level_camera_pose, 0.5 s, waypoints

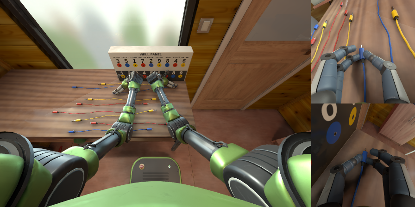R 149 620 595, 83 55 12, 38 -38 -84, 10, tips 0 -9 146, 12 24 147, -12 12 147. L -308 621 527, -81 54 -23, -1 38 92, 10, tips 0 8 145, 12 -24 146, -12 -13 147. Base. Head 0 56. Camera 638, 0 83 55, 100 0 0
R537655399583555512538462416010t500500500i500500500m500500500 L423655382419554477499538592010t500500500i500500500m500500500 B500500500 E500500

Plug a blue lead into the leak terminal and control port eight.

R535647394579555528553462424000t500510495m500480491 L425647378416554492517538591000t500489495m500519492
